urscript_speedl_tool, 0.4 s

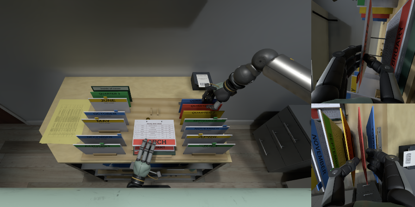R 270 616 433, -29 95 11, 4 -11 99, 17, tips 0 -18 145, 23 16 146, 0 16 146, -23 17 146. L -30 695 246, 30 -17 94, 3 98 17, 0, tips 0 8 144, 23 -7 146, 0 -7 146, -23 -6 146. Base. Head 0 55. Camera 793, 0 82 57, 100 0 0

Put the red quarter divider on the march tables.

speedl(in_tool([-0.021, 0.000, 0.067, 0.00, 0.00, 0.00]), a=5) # right
rq_move(240) # right
set_thumb([0.000, 0.013, 0.000]) # right
set_index([0.000, -0.013, 0.000]) # right
set_middle([0.000, -0.012, 0.001]) # right
set_ring([0.000, -0.011, -0.002]) # right
speedl(in_tool([0.001, 0.030, 0.001, -0.52, -0.01, -0.01]), a=5) # left
rq_move(255) # left
set_thumb([0.000, 0.073, 0.047]) # left
set_index([0.000, -0.050, 0.025]) # left
set_middle([0.000, -0.043, 0.019]) # left
set_ring([0.000, -0.043, 0.021]) # left
set_base([0.000, 0.000, 0.000])
set_head([0.00, 0.00])
